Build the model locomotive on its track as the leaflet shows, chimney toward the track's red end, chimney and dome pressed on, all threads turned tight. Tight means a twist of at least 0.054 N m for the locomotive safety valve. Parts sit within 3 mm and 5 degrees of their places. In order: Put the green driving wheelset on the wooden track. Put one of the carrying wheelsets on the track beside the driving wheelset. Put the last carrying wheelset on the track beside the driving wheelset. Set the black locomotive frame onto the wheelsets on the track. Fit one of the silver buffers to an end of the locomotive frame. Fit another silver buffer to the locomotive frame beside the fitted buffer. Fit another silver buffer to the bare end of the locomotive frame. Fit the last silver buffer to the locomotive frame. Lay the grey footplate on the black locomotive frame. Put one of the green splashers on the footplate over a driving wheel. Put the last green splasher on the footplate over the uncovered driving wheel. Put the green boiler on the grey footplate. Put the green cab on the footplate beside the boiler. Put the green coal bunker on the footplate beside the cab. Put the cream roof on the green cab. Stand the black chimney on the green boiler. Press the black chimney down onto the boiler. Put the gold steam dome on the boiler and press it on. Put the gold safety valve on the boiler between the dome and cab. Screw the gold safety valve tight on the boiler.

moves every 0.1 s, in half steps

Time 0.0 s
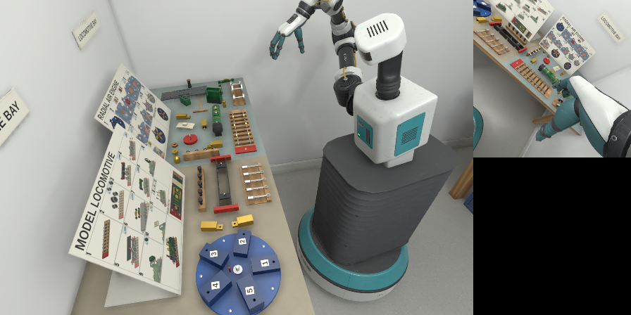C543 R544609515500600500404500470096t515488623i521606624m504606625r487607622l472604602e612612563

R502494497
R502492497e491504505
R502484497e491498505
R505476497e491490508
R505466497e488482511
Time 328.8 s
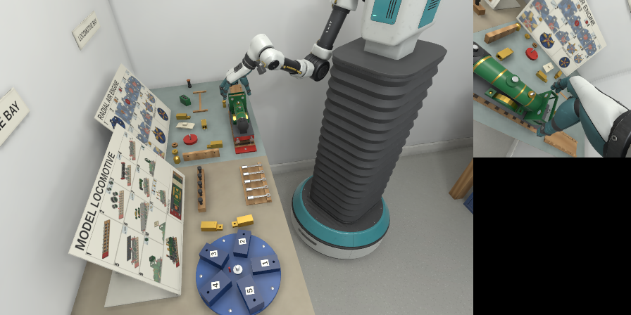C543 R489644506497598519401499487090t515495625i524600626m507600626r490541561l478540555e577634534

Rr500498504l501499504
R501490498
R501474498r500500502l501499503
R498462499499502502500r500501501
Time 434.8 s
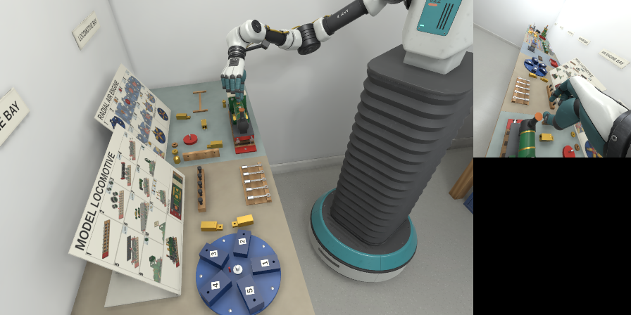C543 R493624462501594466478467408017t516524624i516569624m506543574r490540566l479539560e565604536

Rt499493501 B521484525
R491502498500500500500 B531477537
Rr500500499 B538472545
Rl500500499 B541469550
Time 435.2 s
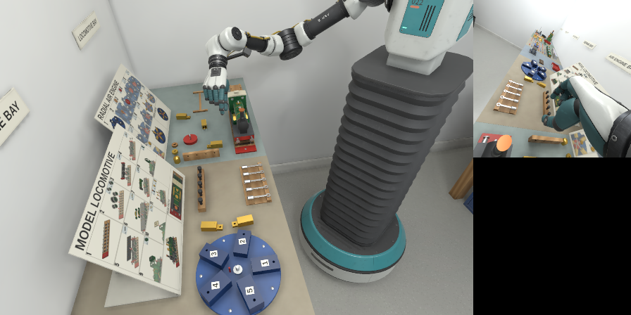C543 R477625443505594466489467406025t515519625i515575625m506543575r490540566l479539560e544604526

B542469550
B538472547
B531478538
B521485526
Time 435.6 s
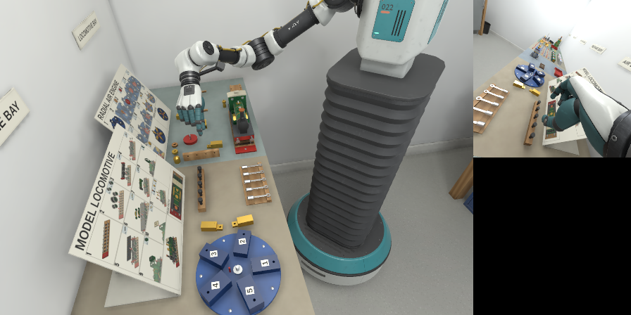C543 R463625419510594467501467406025t515519625i515575625m506543575r490540566l479539559e517604510

B511493513
hold
hold
R503496502
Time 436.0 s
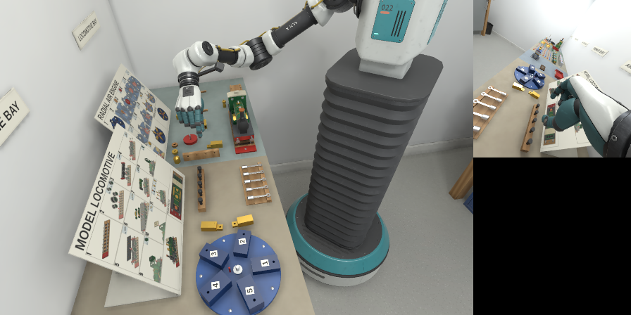C543 R464624417509594467503467406025t515519625i515575625m506543575r490540566l479539559e513604508

hold
hold
hold
hold
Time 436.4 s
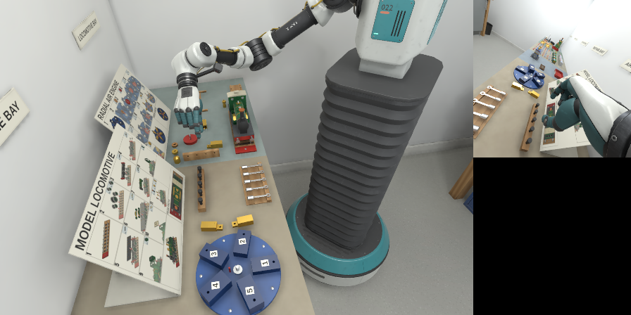C543 R462625417510594467502467406025t515519625i515575625m506543575r490540566l479539559e513604507

hold
hold
hold
R487496513504506501500
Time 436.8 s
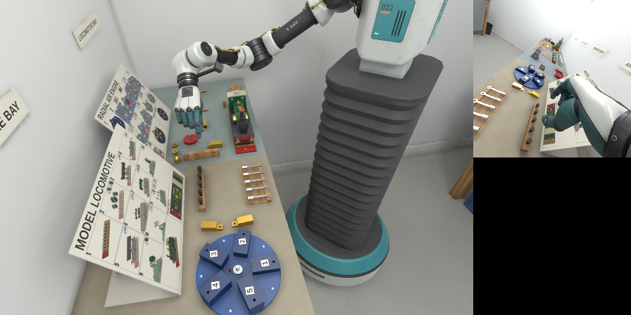C543 R463625417510594467502467406025t515519625i515575625m506543575r490540566l479539559e513604507

R468496523510512500500
R447496537517520501500
R438496545520524501500
R442494543519524502500
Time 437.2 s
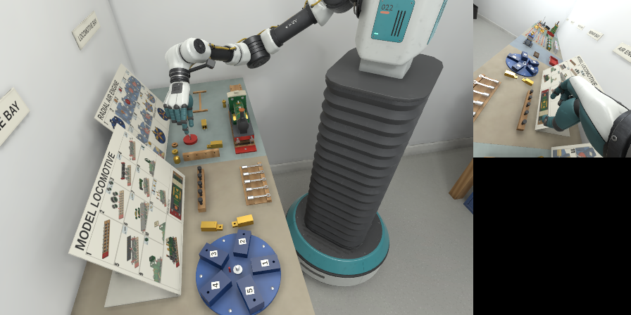C543 R451625425505597477489478403025t515519625i515575625m506543575r490540566l479539559e511602507

R451496535516520502500
R462498528513516503500
R466504524512514502500
R460522527514516501500
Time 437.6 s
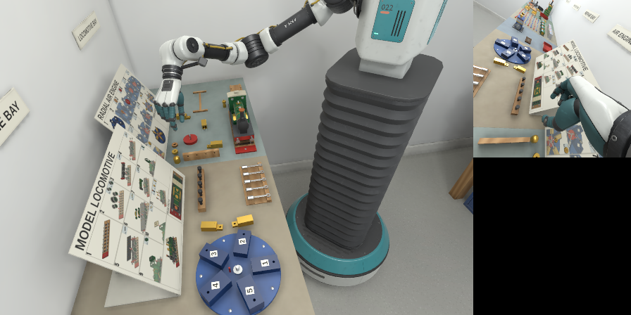C543 R442626431502599486478487403025t515519625i515575625m506543575r490540566l479539559e510600505

R454544532517518501500
R457564532514518501500
R464574525512516502500
R475566518509510502500
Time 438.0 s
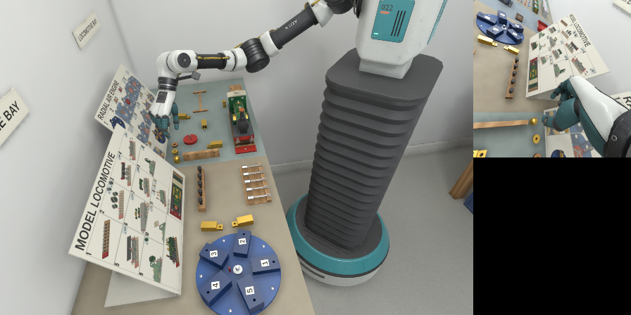C543 R433640437501600495467496406025t515519625i515575625m506543575r490540566l479539559e510602498

R486552512506506502500
R490548510506506502500
R491556508
R490568510504504501500
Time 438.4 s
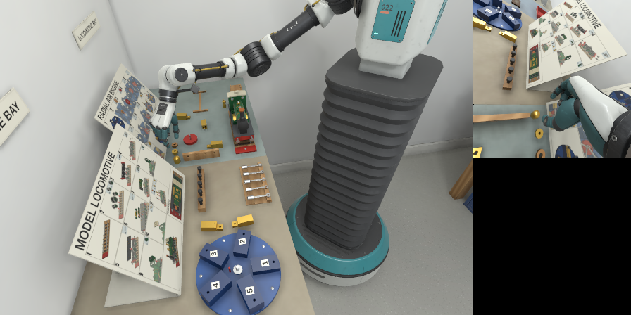C543 R430651439501600498464499407025t515519625i515575625m506543575r490540566l479539559e511603494

R491576508503504502500
R495564506503504502500
R500544503
R503518500
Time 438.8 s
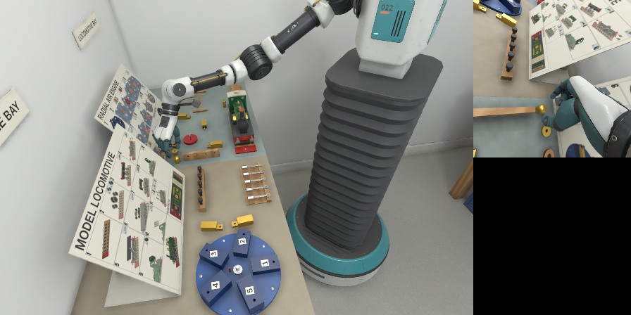C543 R429664440500600500462500408025t515519625i515575625m506543575r490540566l479539559e511604488

hold
R504496501
hold
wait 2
R504516501
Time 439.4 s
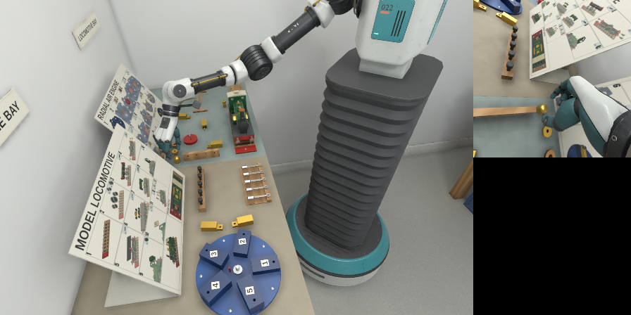C543 R429664440500600500462500408025t515519625i515575625m506543575r490540566l479539559e511604487

R504534501
R506540502
R504530501500502500500
R506516502
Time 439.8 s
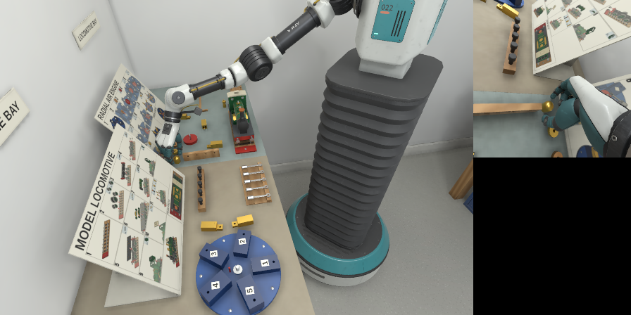C543 R429672441500600500461500408025t515519625i515575625m506543575r490540566l479539559e511602483

R504502501
hold
hold
hold
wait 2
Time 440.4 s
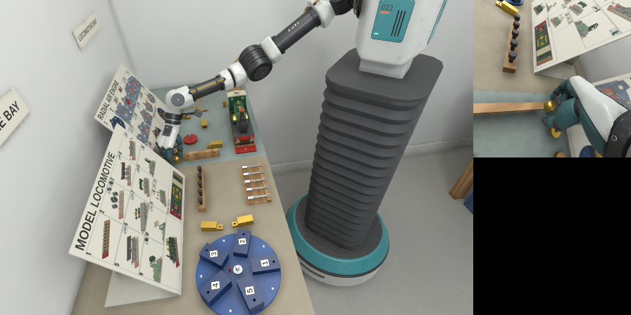C543 R429673441500600500461500408025t515519625i515575625m506543575r490540566l479539559e510602482

R507492501
hold
hold
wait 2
R504496501t500506500i500496500
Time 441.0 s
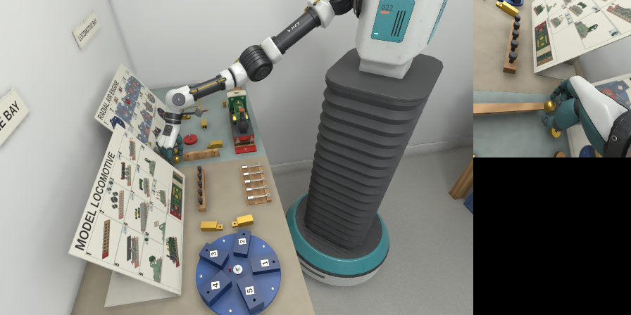C543 R429673441500600500461500408025t515519625i515575625m506543575r490540566l479539559e511602482

hold
Ri500496500
Rt500505500i500496500
Rt500504500i500496500
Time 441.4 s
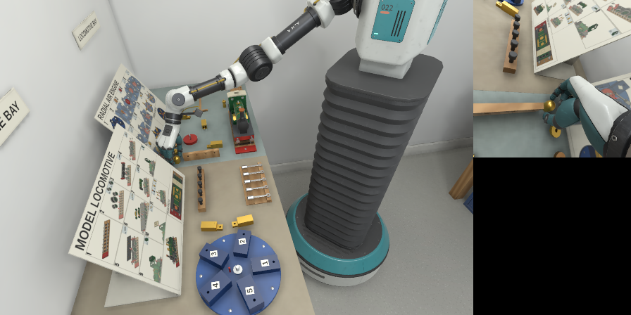C543 R429673441500600500461500408017t515525625i515571625m506543575r490540566l479539559e511602482

Rt500504500i500496500
Rt500505500i500496500
Rt500505500i500496500
Rt500505500i500496500
